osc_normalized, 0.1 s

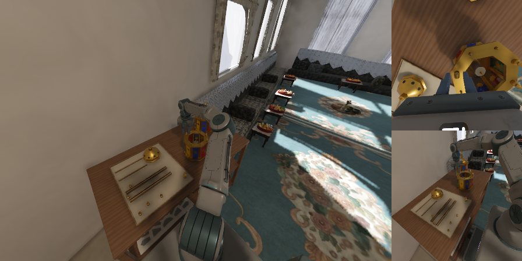R 589 -346 189, -1 -1 -100, -79 -61 1, 30. Base. Camera -13 121 796, 58 -54 -61, -68 -74 1

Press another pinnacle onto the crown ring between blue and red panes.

[-0.002, 0.005, 0.034, 0.000, 0.000, 0.000, 0.46, 0.000, 0.000, 0.000]
